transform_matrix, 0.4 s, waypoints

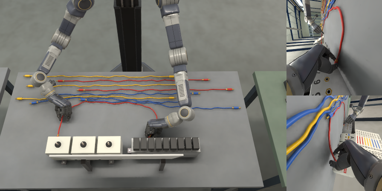R 576 -326 23, 74 -3 -68, 7 100 4, 11, tips 15 29 124, 15 65 126, 7 44 71, -9 40 64, -22 39 57. L 679 117 12, 63 -38 -68, 48 88 -5, 0, tips 14 -36 123, 16 -58 125, 7 -45 63, -10 -43 56, -22 -42 51. Base. Camera 1076 81 1202, -47 1 -88, 1 100 0
right matrix: -0.673 0.075 0.736 0.576 0.078 0.997 -0.030 -0.326 -0.736 0.037 -0.676 0.023; gripper: 0.011; thumb: 0.015 0.029 0.124; index: 0.015 0.065 0.126; middle: 0.007 0.044 0.071; ring: -0.009 0.040 0.064; little: -0.022 0.039 0.057
left matrix: -0.611 0.480 0.629 0.679 0.295 0.876 -0.382 0.117 -0.735 -0.047 -0.677 0.012; gripper: 0.000; thumb: 0.014 -0.036 0.123; index: 0.016 -0.058 0.125; middle: 0.007 -0.045 0.063; ring: -0.010 -0.043 0.056; little: -0.022 -0.042 0.051
base: 0.000 0.000 0.000

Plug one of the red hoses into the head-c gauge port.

right matrix: -0.672 0.092 0.735 0.579 0.090 0.995 -0.043 -0.355 -0.735 0.037 -0.677 0.021; middle: 0.006 0.044 0.073; ring: -0.009 0.040 0.066; little: -0.022 0.039 0.059
left matrix: -0.581 0.478 0.659 0.666 0.278 0.877 -0.391 0.116 -0.765 -0.043 -0.642 0.028; thumb: 0.016 -0.042 0.122; index: 0.017 -0.051 0.123
